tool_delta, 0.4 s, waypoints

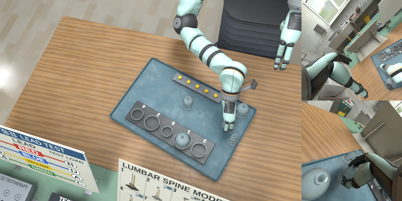R 168 1064 390, 0 100 0, -18 0 -98, 38, tips 13 14 105, 20 65 106, 5 64 105. L 261 688 442, 0 100 0, 27 0 96, 81, tips 13 10 103, 18 -89 104, 3 -90 105. Camera 1103, -10 90 42, 99 11 0

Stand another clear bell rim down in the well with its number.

R500499504500500500477t500506500i500491500m500492500 L500500500
